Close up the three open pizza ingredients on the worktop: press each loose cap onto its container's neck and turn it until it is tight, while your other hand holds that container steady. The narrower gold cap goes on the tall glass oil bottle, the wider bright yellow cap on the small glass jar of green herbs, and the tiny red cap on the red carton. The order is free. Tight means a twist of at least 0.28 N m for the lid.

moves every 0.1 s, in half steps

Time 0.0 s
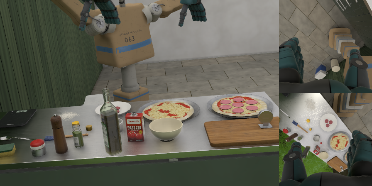C519 R441557688500600500574500567156t500404681i543593684m514593684r486593684l457593684e376509736 L574588824500600501426500433157t500597680i543407683m514407683r486407683l457407683e590556897

R497498503 L498498505
R497492503 L498492505e504502494
R497480503e505476502 L498480505e506492493
R496462501e506460504 L499462503e509480490
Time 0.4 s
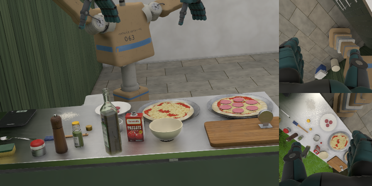C519 R441555688500600500574500567156t500404681i543593684m514593684r486593684l457593684e376507737 L574586824500600501426500433157t500597680i543407683m514407683r486407683l457407683e590554897

R496450501e508448505 L499450503e511474485
R497444503e512442508 L498444505e515474482
R497450503e511448507 L498452505e511474485
R497454503e508452504 L500456504e508472488
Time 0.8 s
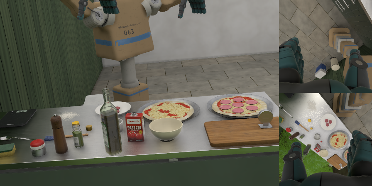C519 R441543688500600500574500567156t500404681i543593684m514593684r486593684l457593684e377497738 L574574824500600501426500433157t500597680i543407683m514407683r486407683l457407683e591546895

R497464503e503458497 L500464504e502468499
R498480501e500470494 L499478503e496468506
R496494501 Le499490503
hold
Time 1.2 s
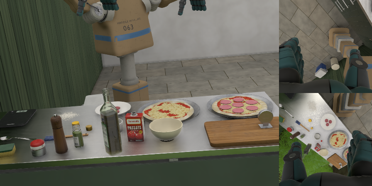C519 R441539688500600500574500567156t500404681i543593684m514593684r486593684l457593684e376491737 L574571824500600501426500433157t500597680i543407683m514407683r486407683l457407683e591539896

hold
L498496505
Lt500499500i500501500m500501500r500501500l500501500
R504498494500504494500t500506500i500494500m500494500r500494500l500494500 L497498503500496504500t500494500i500506500m500506500r500506500l500506500
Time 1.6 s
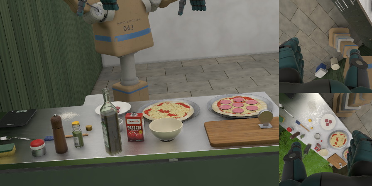C519 R441539688500600500574500567156t500404681i543593684m514593684r486593684l457593684e376491737 L574571824500600501426500433157t500596680i543407684m514407684r486407684l457407684e591540896

R516504479500508487500t500511500i500489500m500489500r500489500l500489500 L497500499499492513500t500488500i500512500m500512500r500512500l500512500
R535512451502516476500t500511500i500489500m500489500r500489500l500489500 L499504492497482527500t500488500i500512500m500512500r500512500l500512500
R552516423503524463500t500510499i500489500m500489500r500489500l500489500 L503508484496470542500t500490500i500511500m500511500r500511500l500511500
R557518402503534452500t500509499i500489500m500489500r500489500l500489500 L508512476496458557500t500490499i500511500m500511500r500511500l500511500
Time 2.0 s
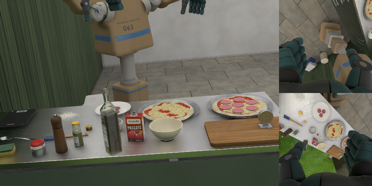C519 R450542675522598500581482556136t500417681i543579684m514579684r486579684l457579684e377494732 L574572821474597497442482421135t500583681i543422684m514422684r486422684l457422684e591542897

R554520388503540450500t500510499i500489499m500489499r500489499l500489499 L513514472495448568500t500490500i500511500m500511500r500511500l500511500
R543520380505544449500t500510499i500490499m500490499r500490499l500490499 L519516470495440572500t500490500i500511500m500511500r500511500l500511500
R527516377505548449500t500510500i500489500m500489500r500489500l500489500 L525520469495438572500t500490500i500511500m500511500r500511500l500511500
R509516375504550454500t500511500i500488500m500488500r500488500l500488500 L525522469496438570500t500490500i500511500m500511500r500511500l500511500
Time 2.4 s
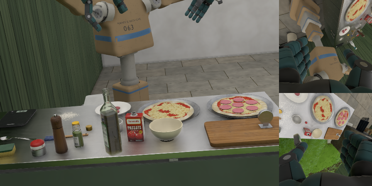C519 R459546651551586493583453529115t500426681i543567683m514567683r486567683l457567683e375503721 L578576813436573476491463408114t500574681i543434684m514434684r486434684l457434684e588549903

R493520372504552458500t500511500i500488500m500488500r500488500l500488500 L522526468495440568500t500490500i500509500m500509500r500509500l500509500
R478524374502552461500t500511500i500488500m500488500r500488500l500488500 L519528465495440568500t500490500i500504500m500504500r500504500l500504500
R467528376503552463500t500511500i500488500m500488500r500488500l500488500 L512528459494440570500t500501500i500499500m500499500r500499500l500499500
R451534380503554467500t500511500i500488500m500488500r500488500l500488500 L507524455495440572500t500493500i500504500m500504500r500504500l500504500
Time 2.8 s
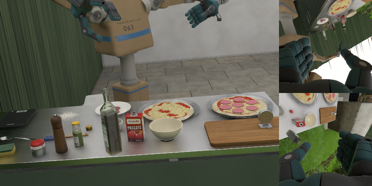C519 R455553620569567471568427494086t500439681i543551684m514551684r486551684l457551684e375510715 L582582802427528438557476422099t500566681i543441684m514441684r486441684l457441684e583557910

R440538386503556469500t500511500i500488500m500488500r500488500l500488500 L503520452495440572500t500499500i500502500m500502500r500502500l500502500
R429546396503556469500t500511500i500489500m500489500r500489500l500489500 L501516451495440572500t500497500
R422554405502556471500t500511500i500495500m500495500r500495500l500495500 L498512449498440573500t500497500
R420560423504554475500t500512500i500496500m500496500r500496500l500496500 L500508453499444571500t500491500i500504500m500504500r500504500l500504500
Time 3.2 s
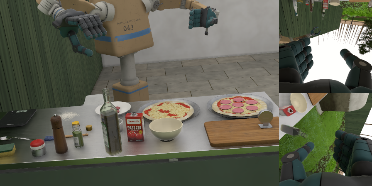C519 R440564596566553446542415468064t500450681i543540684m514540684r486540684l457540684e375516712 L584585790457493410588518456094t500562681i543443684m514443684r486443684l457443684e574567919

R421566444506550476500t500501500i500499500m500499500r500499500l500499500 L502508461502450568500t500499500i500500499m500500499r500500499l500500499
R428570461507546478500t500508498i500494499m500494499r500494499l500494499 L504508471502460557500t500497500i500502500m500502500r500502500l500502500
R436568477508542482500t500504500i500498500m500498500r500498500l500498500 L500502487501480532500t500501499i500498500m500498500r500498500l500498500
R445562489509538484500t500505500
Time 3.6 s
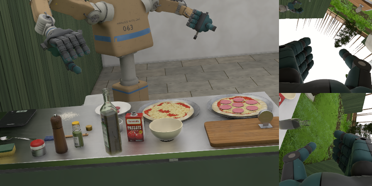C519 R425579587553547430515413453055t500456680i543537683m514537683r486537683l457537683e373521710 L586587784484484403584549478090t500560681i543444684m514444684r486444684l457444684e566577923

R454554498508532486500t500507499i500498500m500498500r500498500l500498500
R465544504507524491500t500515497i500494499m500494499r500494499l500494499
R477528507506516493500t500501500i500501500m500501500r500501500l500501500e511496496 L498492505499500498500
R488508509e513488495
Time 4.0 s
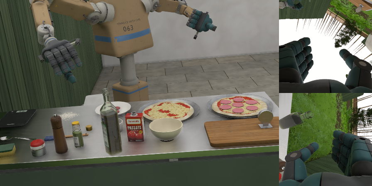C519 R418589585545547424501415448046t500463679i543535683m514535683r486535683l457535683e372524710 L586587784483484403585548478092t500560680i543443684m514443684r486443684l457443684e567576923

Re507490497
R499494509
L498496505
hold
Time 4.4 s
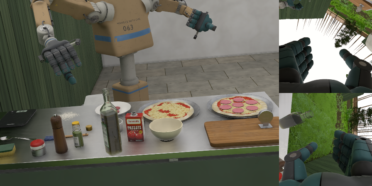C519 R419589586545547424501415448052t500460680i543537683m514537683r486537683l457537683e373522710 L586587784483484403585548478092t500560680i543443684m514443684r486443684l457443684e567576923

hold
hold
hold
R495496508499504498500
R485506510502512493500
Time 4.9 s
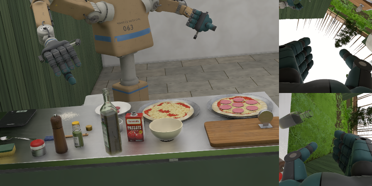C519 R418589585545547424500415448052t500460680i543537683m514537683r486537683l457537683e372523710 L586587784483484403585548478092t500560680i543443684m514443684r486443684l457443684e567576923

R471524513505520485500
R465544520508528482500
R469564531514532480500
R482580543521532477500
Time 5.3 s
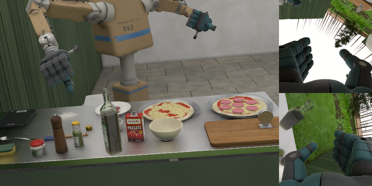C519 R411602589534548419475422443052t500460680i543537683m514537683r486537683l457537683e364532713 L585587784483484403585548478092t500560680i543443684m514443684r486443684l457443684e567576923

R498584552525526480500e463572514
R511576553524518485500
R516556549521510488500
R511530534512506493500
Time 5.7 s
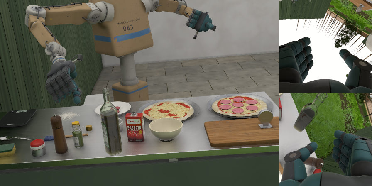C519 R413618598530558424459436435052t500460680i543537683m514537683r486537683l457537683e357546715 L586587784483484403585548478092t500560680i543443684m514443684r486443684l457443684e567576923

hold
R499496509
hold
hold
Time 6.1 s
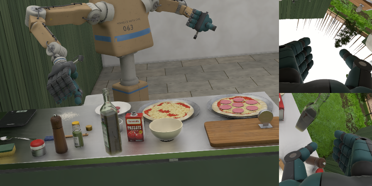C519 R413619598529558424459436435052t500460680i543537683m514537683r486537683l457537683e357547716 L586587784483484403585548478092t500560680i543443684m514443684r486443684l457443684e567576923

hold
R510490505504502494500 L502494499500496504500
R527486503507508485500 L504494492500490513500
R546480498511514472500 L506496483501482525500
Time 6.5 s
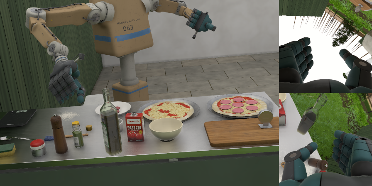C519 R417618598531559425451442435052t500460680i543537683m514537683r486537683l457537683e357549715 L586586782489484402582554482092t500560680i543443684m514443684r486443684l457443684e566578923

R561476492515520465500 L506500476505476537500
R579472488521524454500 L504506475508474544500
R587472487524524449500 L502512478510476543500
R565478491518516463500 L501512487507486531500
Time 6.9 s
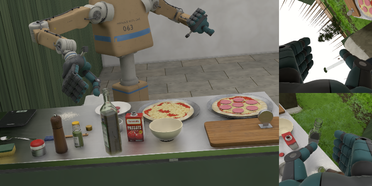C519 R433613594539559429425475438052t500459680i543537683m514537683r486537683l457537683e361565711 L587589776511490401564577499092t500560680i543443684m514443684r486443684l457443684e561591922

R533486498508506482500 L500506496504494518500
R516490503505502490500 L503502503502496512500
R511490502503504490500 L506498504502494512500
R513490500503504490500 L503498501502494512500
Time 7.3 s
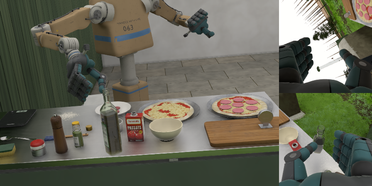C519 R437612594541559430422484440052t500459680i543537683m514537683r486537683l457537683e364569709 L588590774516493402555583503092t500560680i543443684m514443684r486443684l457443684e559596920

R513492500505504490500 L496504500503498509500e496516489
R515492501505504490500 L495506498504500511500
R517490500504504492500 L497504499504498511500
R517492500505504490500 L504510492505496519500
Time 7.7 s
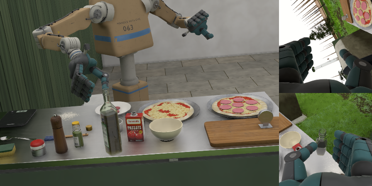C519 R440611593543558431419491442052t500459680i543537683m514537683r486537683l457537683e366572708 L588592773518497402549587506092t500560680i543443684m514443684r486443684l457443684e558600919

R521488499508504486500 L508526471510494543500
R519490499507504489500 L510544447514496565500
R513492500504502494500 L510552419512504579500
L509554398509512582500
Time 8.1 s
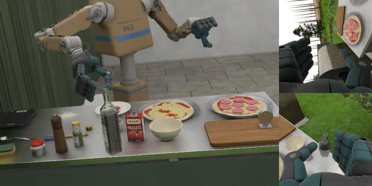C519 R444610592546558433417500444052t500459680i543537683m514537683r486537683l457537683e369575706 L590603757515514402500599515092t500560680i543443684m514443684r486443684l457443684e555621900

L505554387507518581500
L500554387503520578500
L498556396504516573500
L499560404504512567500
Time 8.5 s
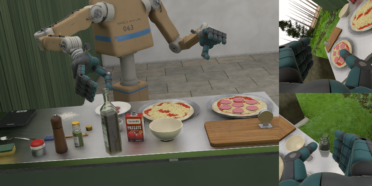C519 R444610592546558433418500443052t500459680i543537683m514537683r486537683l457537683e368574706 L590616732491519402449583521092t500560680i543443684m514443684r486443684l457443684e555634866

L501564410503508565500
L503564416503506561500
L505560421504504556500
L504556424503500554500
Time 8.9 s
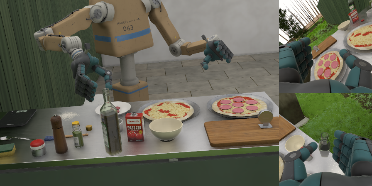C519 R444610592546558433418500443052t500459680i543537683m514537683r486537683l457537683e368574707 L589629713478514403419553526092t500560680i543443684m514443684r486443684l457443684e554635844

L504552426502498552500
L503544433502496546500
L502532448503496537500
L502524461504496528500
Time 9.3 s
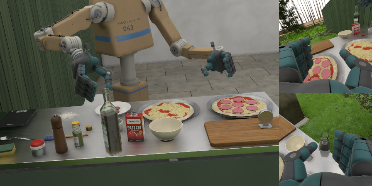C519 R444610592546558433418500443052t500459680i543537683m514537683r486537683l457537683e368574707 L589638699475507403406524526092t500560680i543443684m514443684r486443684l457443684e554632829

L502514478504496516500
L503508490503498507500
L502502499501498504500
hold
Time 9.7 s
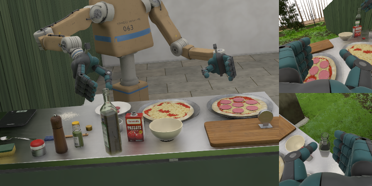C519 R444610592546558433418500443052t500459680i543537683m514537683r486537683l457537683e368574707 L589640696476507403405517525092t500560680i543443684m514443684r486443684l457443684e554630825

hold
hold
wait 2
R498492507 L500496504
R497490510 L500494506
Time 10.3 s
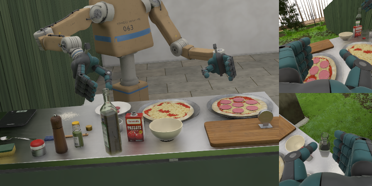C519 R444610592546558433418500443052t500459680i543537683m514537683r486537683l457537683e368574707 L589640696476507403405517525092t500560680i543443684m514443684r486443684l457443684e554630826

hold
hold
L500498504
hold
Rt500503500i500497500m500497500r500497500l500497500
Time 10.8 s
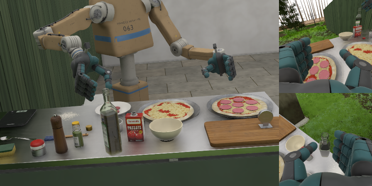C519 R444609592546558433418500443052t500459680i543537683m514537683r486537683l457537683e367573707 L589640696476507403405518525092t500560680i543443684m514443684r486443684l457443684e554630826

R503498501t500505500i500495500m500495500r500495500l500495500
R507502497497502499500
R513506489t500505500i500495500m500495500r500495500l500495500
R518510480t500505500i500495500m500495500r500495500l500495500
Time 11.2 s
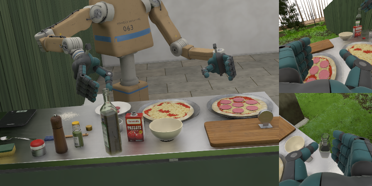C519 R446611591546558432417500444043t500464680i543532683m514532683r486532683l457532683e370577706 L589639696476507403405518525092t500560680i543443684m514443684r486443684l457443684e554630826

R523514476498502501500t500505500i500495500m500495500r500495500l500495500
R522514479t500505500i500495500m500495500r500495500l500495500
R517508487t500505500i500495500m500495500r500495500l500495500
R509502495499502498500t500504500i500495500m500495500r500495500l500495500
